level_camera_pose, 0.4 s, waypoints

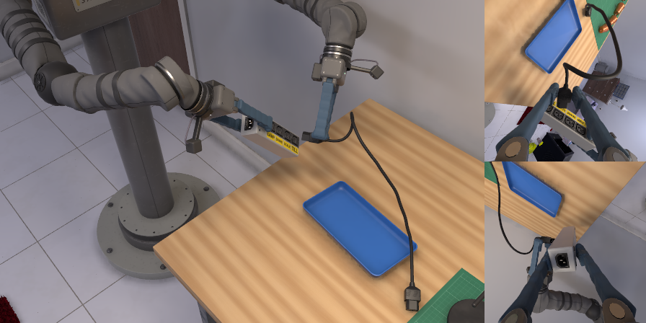R -23 756 848, 62 72 31, -78 50 37, 44. L 121 805 864, -25 69 -68, -20 -72 -66, 29. Camera 986, -5 71 70, 100 7 0
R494689462562572531422550537044 L530701466475569432480428434029

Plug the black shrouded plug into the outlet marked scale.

R495688462561571535424538553035 L528699465470563428455424453000
